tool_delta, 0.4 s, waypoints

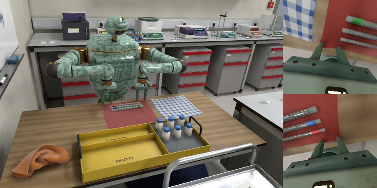R -187 641 1168, 0 100 0, -95 0 -32, 43. L 31 644 1239, 0 100 1, -94 0 -33, 44. Base. Camera 1462, 2 44 90, 100 -5 0

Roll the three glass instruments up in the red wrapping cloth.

R500499504 L500500503 B500500500
